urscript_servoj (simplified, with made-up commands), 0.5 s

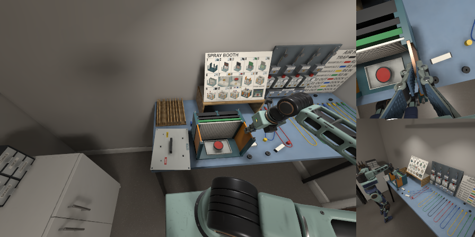R joints 112 79 98 128 -83 71 18, 367 -270 181, 32 -1 -95, 0 -100 1, 5. Torso joints 434. Base. Head -5 49. Camera -2 129 728, 66 -5 -75, -8 -100 0
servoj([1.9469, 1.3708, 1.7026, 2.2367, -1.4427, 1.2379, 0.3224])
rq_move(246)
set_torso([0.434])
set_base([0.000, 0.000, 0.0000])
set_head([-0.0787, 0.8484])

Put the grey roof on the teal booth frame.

servoj([1.9472, 1.3715, 1.7004, 2.2377, -1.4449, 1.2364, 0.3228])
rq_move(225)
set_head([-0.0761, 0.8459])
